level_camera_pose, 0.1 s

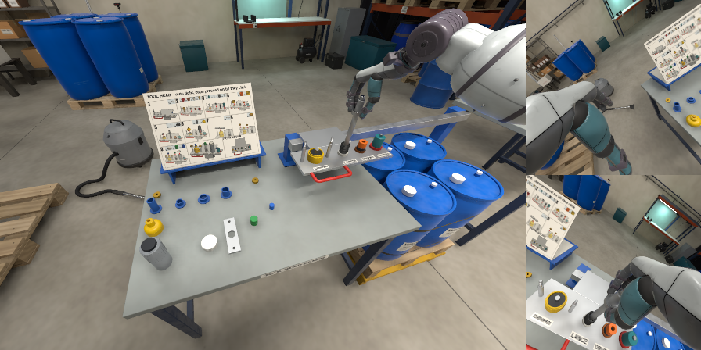R 323 300 629, -1 100 1, -28 -1 96, 26, tips 22 34 153, 34 81 154, 9 79 154. L -648 214 267, 0 100 1, 25 1 -97, 119, tips 21 14 152, 30 -130 154, 6 -130 154. Base. Head -14 44. Camera 647, 0 69 72, 100 0 0
R581575407499600501472499596026t500500500i500500500m500500500 L338553317500600501525501403119t500500500i500500500m500500500 B500500500 E500500

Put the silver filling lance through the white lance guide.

R581582407499600501472499596011t503527491i498485496m499487495
